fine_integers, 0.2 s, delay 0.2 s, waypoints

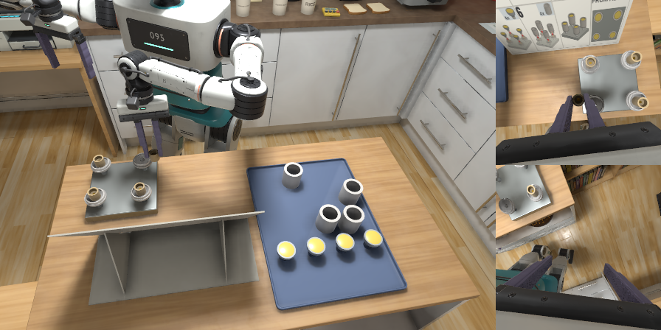R 259 -259 232, 0 0 -100, 0 -100 0, 128. L 394 94 124, 19 14 -97, 55 -84 -1, 28. Base. Camera 928 560 837, -63 -20 -75, -35 93 5
25927,-25929,23224,31414,1,2,12800,39404,9421,12435,-29163,-8685,-3468,2761,0,0,0

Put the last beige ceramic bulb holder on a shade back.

25971,-25955,23185,31427,3,-6,12800,39358,4453,11829,-29313,-8554,-3603,1818,1,1,1
